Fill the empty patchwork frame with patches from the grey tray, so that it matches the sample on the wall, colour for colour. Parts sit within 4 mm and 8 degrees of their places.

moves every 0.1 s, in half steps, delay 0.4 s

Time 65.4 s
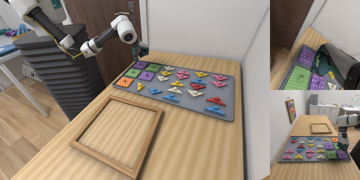C540 R498594430499600500557500582011t517529606i518565608m506544574r490540566l479539560e412567421

R499496501
hold
hold
R499494501
R499486501
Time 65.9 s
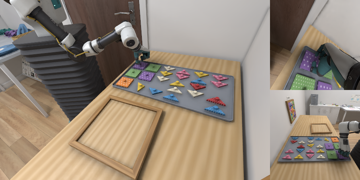C540 R499602435500600500557500582011t517529606i518565608m506544574r490540566l479539560e411567426

R499466501
R499444501
R499430496
R496426487
R490422465
R486422441
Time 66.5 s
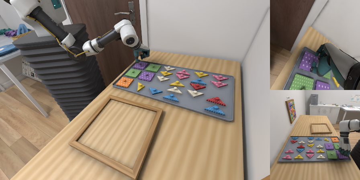C540 R499598435500600500557500582011t517529606i518565608m506544574r490540566l479539560e412567426

R482440417
R479462402
R476484397
R475492393
R476496394
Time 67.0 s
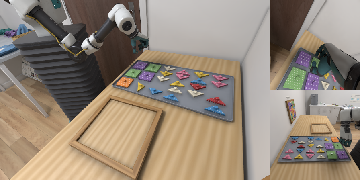C540 R497579426500600500557500582011t517529606i518565608m506544574r490540566l479539560e416565419

R476496394
R475498393
R476498394
R476498391
R476496394
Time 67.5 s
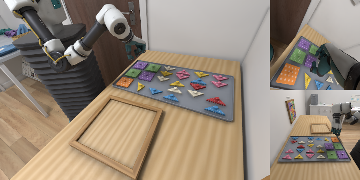C540 R492576399500600500557500582011t517529606i518565608m506544574r490540566l479539560e410561387

R476496394
R476496391
R476498391
R476496397
R477496407
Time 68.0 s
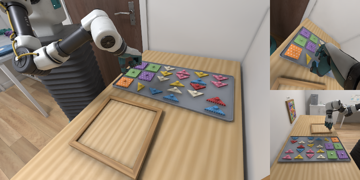C540 R486577372500600500557500582011t517529606i518565608m506544574r490540566l479539560e398547361

R482496419
R486496438
R489496458
R492496480
hold
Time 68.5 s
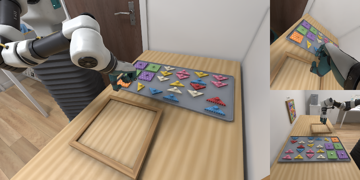C540 R480577346500600500557500582011t517529606i518565608m506544574r490540566l479539560e393533349

hold
hold
R504498530
R511498559
R517498588
R518498600
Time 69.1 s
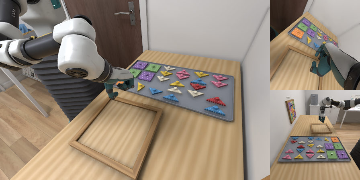C540 R479577338500600500557500582011t517529606i518565608m506544574r490540566l479539560e394530347

R521502606
R521504609
R521504609
R521504609
R521508609
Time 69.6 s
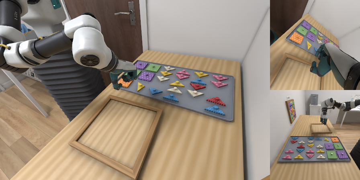C540 R482577352499600500557500582011t517529606i518565608m506544574r490540566l479539560e394535350

R521510609
R521512609
R520514607
R518518606
R520520605
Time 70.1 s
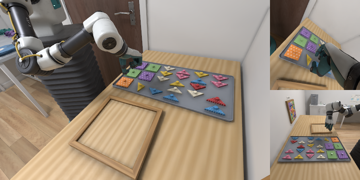C540 R487579379500600500557500582011t517529606i518565608m506544574r490540566l479539560e400551365

R520524605
R518528603
R520534602
R518540598
R514546582
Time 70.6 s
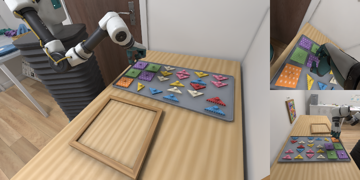C540 R493584406500600500557500582011t517529606i518565608m506544574r490540566l479539560e409564393

R510548564
R506542537
R503536520
R500520508
hold
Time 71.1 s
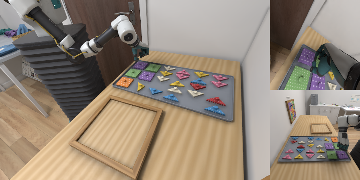C540 R498594430499600500557500582011t517529606i518565608m506544574r490540566l479539560e412567421

hold
hold
R499494501
R499488501
R499466501
